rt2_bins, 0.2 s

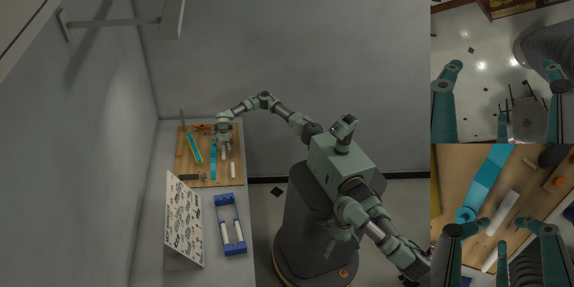R 422 -538 73, 0 1 -100, -96 29 0, 50, tips 0 -33 147, 29 17 147, -29 16 146. L 253 358 330, 0 0 -100, 0 -100 0, 142, tips 0 82 147, 71 -41 147, -71 -41 147. Base. Camera 858 898 1624, -18 -68 -71, -95 31 -6

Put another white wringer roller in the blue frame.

0 128 126 126 128 128 128 166 128 128 128 128 128 128 128 128 128 128 128 128 128 128 128 0 128 128 128 128 128 128 128 128 128 128 128 128
